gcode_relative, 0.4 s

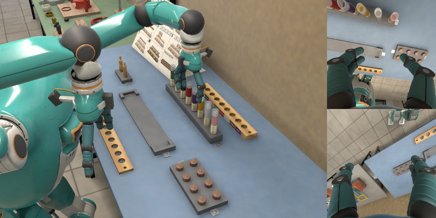R 328 -293 344, 0 0 -100, 0 100 0, 126, tips 0 -75 146, 12 74 147, -12 74 147. L 519 128 220, 0 0 -100, 60 -80 0, 82, tips 0 52 146, 12 -48 147, -12 -48 147. Base. Camera 527 -860 856, -8 81 -58, 100 9 -1

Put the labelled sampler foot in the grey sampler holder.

T2 G91 G1 X35.4 Y49.3 Z-21.0 A-0.2 B0.1 C16.3 S75.5
T2 M100 (thumb) 0.0 -1.2 -1.0
T2 M100 (index) 0.0 2.0 -0.2
T2 M100 (middle) 0.0 2.0 -0.1
